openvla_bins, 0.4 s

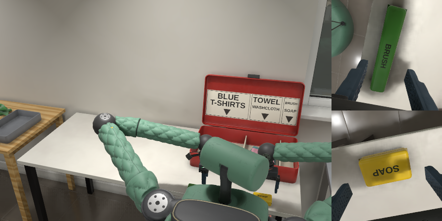R 475 379 1600, 3 90 44, -96 -10 27, 108. L 201 346 1684, 3 90 44, 28 -43 86, 55. Base. Camera 1146, -3 -90 -44

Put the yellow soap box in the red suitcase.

129 149 139 128 128 128 251 127 150 138 128 128 128 112 128 128 128
